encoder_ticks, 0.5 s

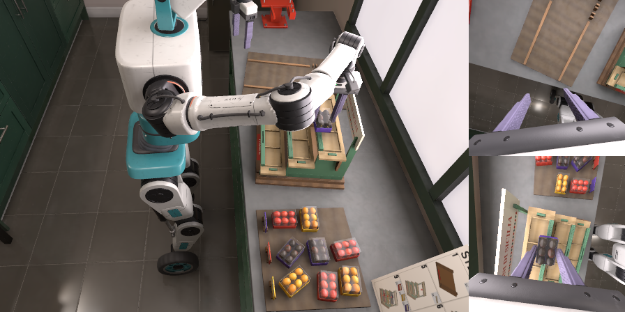R joints 112 24 -108 79 -68 86 -31, 524 -131 1052, -1 -1 -100, -99 14 1, 50. L joints 91 82 -77 127 99 -101 66, 329 350 1029, 0 1 -100, 34 -94 -1, 86. Torso joints 397. Base. Camera 117 -841 1816, 11 60 -79, 99 -13 4
3326,2320,814,2943,1274,3030,1693,50,3084,2984,1174,3497,3170,894,2797,86,397,0,0,2048

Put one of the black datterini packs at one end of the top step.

3257,2076,837,2633,1279,3055,1668,48,3085,2983,1174,3498,3170,894,2798,86,397,0,0,2048
